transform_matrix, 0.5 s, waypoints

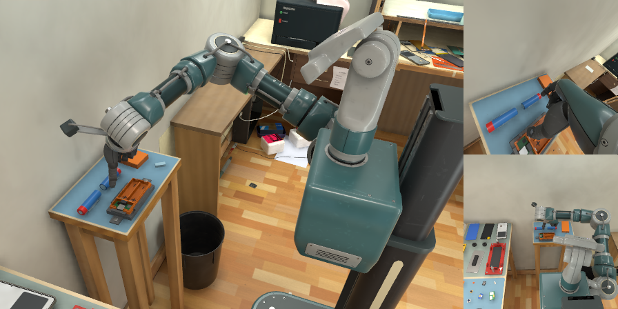R 563 37 75, 16 10 -98, 52 -85 0, 52, tips 15 1 124, 15 92 126, 6 44 74, -10 40 66, -22 40 59. Base. Camera 112 597 661, 21 -76 -62, -95 -31 5
matrix: 0.838 0.521 0.163 0.563 0.511 -0.854 0.102 0.037 0.193 -0.002 -0.981 0.075; gripper: 0.052; thumb: 0.015 0.001 0.124; index: 0.015 0.092 0.126; middle: 0.006 0.044 0.074; ring: -0.010 0.040 0.066; little: -0.022 0.040 0.059
base: 0.000 0.000 0.000

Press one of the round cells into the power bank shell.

matrix: 0.953 -0.009 0.301 0.592 -0.005 -1.000 -0.014 0.011 0.301 0.012 -0.953 0.044; little: -0.021 0.039 0.059
